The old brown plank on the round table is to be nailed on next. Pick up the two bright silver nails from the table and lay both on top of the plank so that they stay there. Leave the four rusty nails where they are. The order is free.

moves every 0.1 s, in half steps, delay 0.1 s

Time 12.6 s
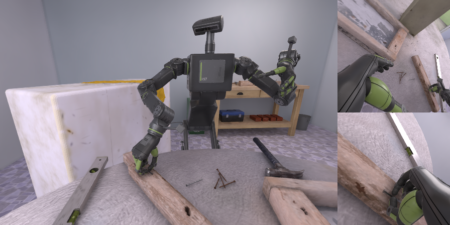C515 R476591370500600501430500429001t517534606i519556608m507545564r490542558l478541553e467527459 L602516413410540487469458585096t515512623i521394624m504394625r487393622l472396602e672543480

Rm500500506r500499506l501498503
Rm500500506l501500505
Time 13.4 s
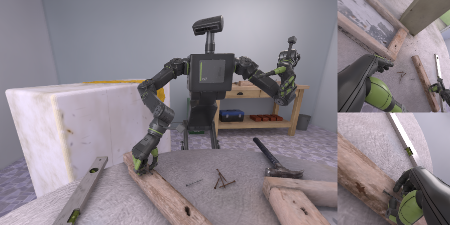C515 R476591370500600501430500429007t517532606i518563608m507544574r490540566l479539560e467527459 L602516413410540487469458585096t515512623i521394624m504394625r487393622l472396602e672543480

R506472501499496498500
R517466500499486498500
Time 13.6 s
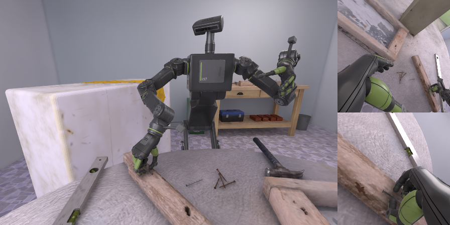C515 R476590370500600501430500429007t517532606i518563608m507544574r490540566l479539560e467527459 L602516413410540487469458585096t515512623i521394624m504394625r487393622l472396602e672543480

R529468499500476500500
R539474497498468501500
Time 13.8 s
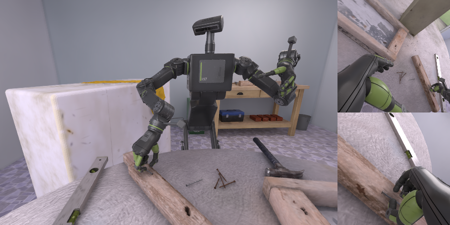C515 R478587369501600500433500425007t517532606i518563608m507544574r490540566l479539560e466526459 L602516413410540487469458585096t515512623i521394624m504394625r487393622l472396602e672543480

R548478496500464500500
R554484497500462500500
